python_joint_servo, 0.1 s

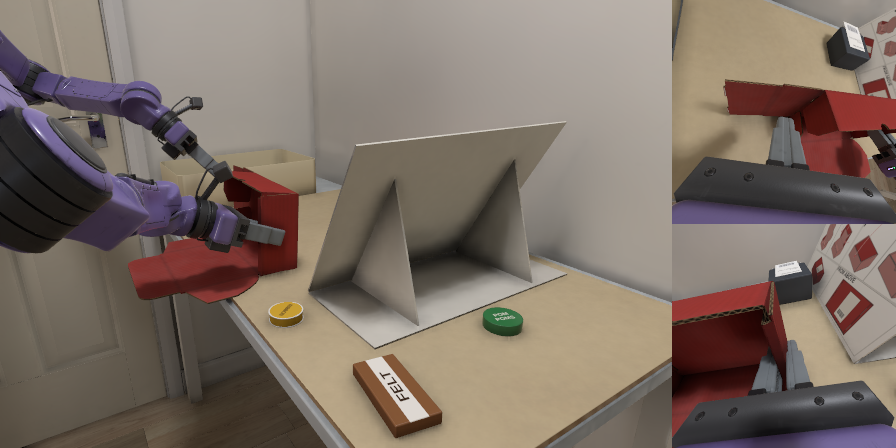R joints 29 42 100 109 -56 78 76, 503 -129 844, 92 0 -40, 0 -100 0, 13. L joints 28 65 125 125 19 53 44, 490 172 918, 60 -34 -72, -22 -94 26, 0. Torso joints 826. Base. Camera 220 -837 1112, 48 82 -31, 86 -51 -2
right.servo_j([0.504, 0.740, 1.741, 1.896, -0.978, 1.355, 1.318])
right.gripper.move(0.013)
left.servo_j([0.480, 1.128, 2.173, 2.188, 0.324, 0.928, 0.769])
left.gripper.move(0.000)
torso.move(0.826)
base.move(0.000, 0.000, 0.000)

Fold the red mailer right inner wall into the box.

right.servo_j([0.505, 0.741, 1.742, 1.897, -0.977, 1.354, 1.319])
right.gripper.move(0.000)
left.servo_j([0.708, 1.158, 2.148, 2.036, 0.711, 1.008, 0.506])
torso.move(0.825)
